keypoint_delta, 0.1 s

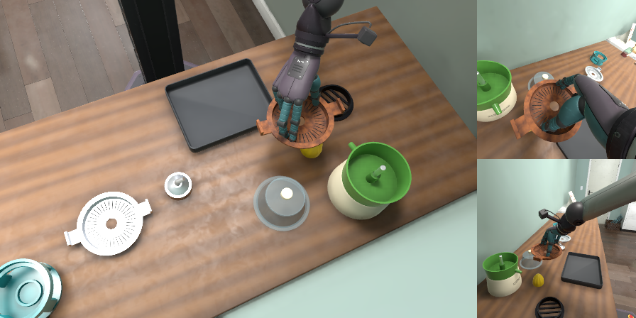R 171 678 379, 24 95 -21, -59 -3 -81, 93, tips 16 -3 125, 24 106 124, 6 104 126, -10 40 66, -21 39 60. Camera 847, 4 92 38, 100 -5 0

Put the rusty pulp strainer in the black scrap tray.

R439525543504500498490499497t504467486i500501500m498533486r500500500l500500500
